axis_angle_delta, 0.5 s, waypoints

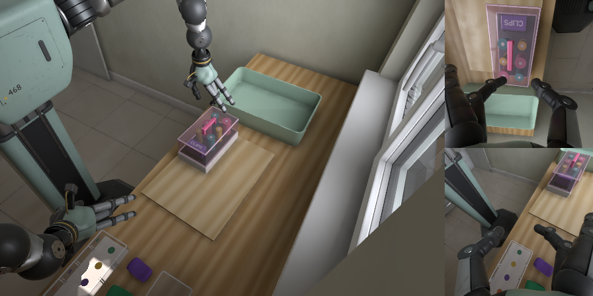R 424 -159 253, -38 68 -63, 87 49 1, 52, tips 0 -35 145, 23 103 129, 0 34 146, -23 101 131. L 459 350 244, 8 0 -100, -99 11 -8, 42, tips 0 31 145, 23 -99 132, 0 -29 146, -23 -101 130. Base. Camera 859 -334 923, -27 58 -77, 88 47 4

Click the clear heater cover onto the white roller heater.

right position: 0.0 0.1 0.0; gripper: 5.3; thumb: 0.0 -0.1 0.0; index: 0.0 0.0 0.0; middle: 0.0 0.0 0.0; ring: 0.0 0.2 -0.1
left position: -3.1 3.2 0.3; rotation: 0.13 0.98 0.16 0.4; gripper: 4.3; thumb: 0.0 0.1 0.0; index: 0.0 -0.3 -0.2; middle: 0.0 -0.1 0.0; ring: 0.0 -0.1 -0.1
base: 0.0 0.0 0.0
